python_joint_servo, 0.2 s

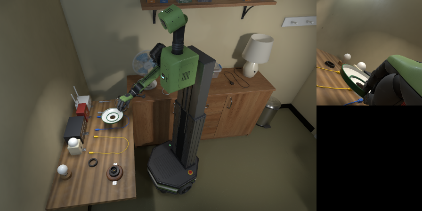R joints -39 35 119 -3 27, 370 -231 115, 58 16 -80, 77 21 61, 0, tips 15 44 122, 23 55 125, 6 56 125, -10 42 56. Torso joints 852. Base. Camera 638 798 1120, -37 -63 -68, -86 50 0
arm.servo_j([-0.677, 0.605, 2.084, -0.047, 0.478])
arm.gripper.move(0.000)
arm.move_thumb(0.015, 0.044, 0.122)
arm.move_index(0.023, 0.055, 0.125)
arm.move_middle(0.006, 0.056, 0.125)
arm.move_ring(-0.010, 0.042, 0.056)
torso.move(0.852)
base.move(0.000, 0.000, 0.000)

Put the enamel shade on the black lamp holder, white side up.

arm.servo_j([-0.676, 0.605, 2.085, -0.046, 0.478])
arm.move_thumb(0.024, 0.088, 0.089)
arm.move_index(0.017, 0.026, 0.107)
arm.move_middle(0.004, 0.029, 0.106)
arm.move_ring(-0.010, 0.043, 0.055)
base.move(0.004, 0.000, 0.023)
